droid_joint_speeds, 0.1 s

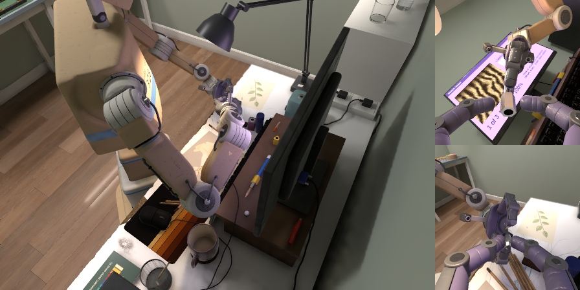R joints 24 40 -29 122 -55 -8 152, 363 -71 222, 28 86 -42, 93 -36 -11, 3, tips 0 -10 146, 0 10 146. L joints 34 8 -62 49 -23 70 50, 373 -54 210, 2 -88 47, -45 -43 -78, 28, tips 0 23 130, 0 -22 131. Torso joints 520. Base. Camera 78 -846 1020, 18 58 -79, 94 -33 -3

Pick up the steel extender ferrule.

[0.04, -0.02, -0.03, -0.04, -0.02, -0.04, -0.06, 1.00, 0.000, 0.000, 0.000, 0.000, 0.000, 0.000, -0.35, 0.28, 0.41, 0.73, -0.10, -0.81, 0.06, 0.78, 0.000, 0.000, 0.000, 0.000, 0.000, 0.000, 0.000, 0.000, 0.000, 0.00]
